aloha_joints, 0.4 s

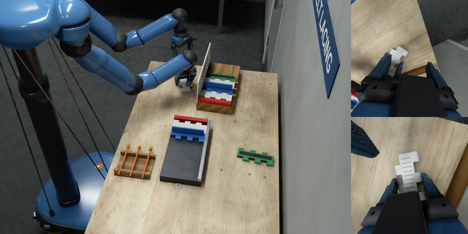R joints -18 30 67 22 -88 -67, 591 41 868, 2 40 -91, 100 -6 0, 66. L joints -9 33 84 1 -112 122, 618 124 971, 7 -3 -100, 92 39 6, 94. Torso joints 705. Base. Camera 14 -1497 2150, 24 69 -68, 94 -33 -1
[-0.161, 0.571, 1.467, 0.021, -1.959, 2.137, 1.00, -0.317, 0.519, 1.170, 0.387, -1.530, -1.176, 0.71, 0.705, 0.000, 0.000, 0.000]

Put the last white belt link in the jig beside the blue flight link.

[-0.162, 0.570, 1.470, 0.020, -1.960, 2.138, 1.00, -0.297, 0.433, 1.448, 0.366, -1.665, -1.000, 0.61, 0.705, 0.000, 0.000, 0.000]
